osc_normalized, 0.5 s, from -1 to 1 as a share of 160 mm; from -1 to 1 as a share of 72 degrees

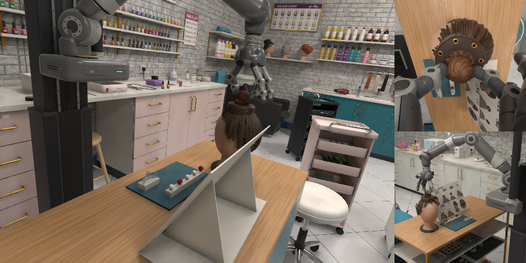R 630 293 334, 0 0 -100, 99 -12 0, 38, tips 0 -32 175, 30 95 176, 0 29 177, -30 97 176. Base. Camera 963 -597 454, -48 82 -30, 84 53 11

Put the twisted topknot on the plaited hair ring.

[0.000, 0.001, -0.008, 0.000, 0.000, 0.000, 0.40, 0.000, -0.080, 0.011, 0.000, 0.000, 0.000, 0.000, 0.110, 0.024, 0.000, 0.000, 0.000, 0.000, 0.000, 0.000]
